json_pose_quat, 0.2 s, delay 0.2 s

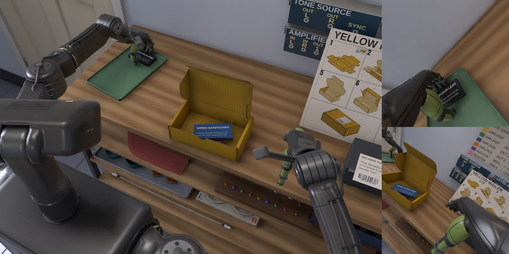R 423 -292 926, 13 22 -97, 96 22 18, 96, tips 15 -12 123, 21 106 124, 4 106 125, -13 107 122, -28 103 103. L 722 346 799, 2 5 -100, -99 15 -1, 62, tips 14 -8 124, 21 -85 126, 4 -86 125, -13 -86 122, -28 -89 109. Base. Camera -146 -391 1704, 55 35 -76, 48 -88 -6
{"right": {"position": [0.423, -0.292, 0.926], "rotation": [0.015, -0.611, -0.781, -0.127], "gripper": 0.096, "thumb": [0.015, -0.012, 0.123], "index": [0.021, 0.106, 0.124], "middle": [0.004, 0.106, 0.125], "ring": [-0.013, 0.107, 0.122], "little": [-0.028, 0.103, 0.103]}, "left": {"position": [0.722, 0.346, 0.799], "rotation": [0.024, -0.650, 0.760, 0.014], "gripper": 0.062, "thumb": [0.014, -0.008, 0.124], "index": [0.021, -0.085, 0.126], "middle": [0.004, -0.086, 0.125], "ring": [-0.013, -0.086, 0.122], "little": [-0.028, -0.089, 0.109]}, "base": [0.000, 0.000, 0.000]}

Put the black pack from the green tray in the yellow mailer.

{"right": {"position": [0.424, -0.291, 0.925], "little": [-0.028, 0.105, 0.102]}, "left": {"position": [0.722, 0.346, 0.798], "rotation": [0.023, -0.650, 0.760, 0.014], "gripper": 0.038, "thumb": [0.015, -0.020, 0.124], "index": [0.021, -0.073, 0.125], "middle": [0.004, -0.072, 0.125], "ring": [-0.013, -0.073, 0.122], "little": [-0.028, -0.077, 0.109]}}
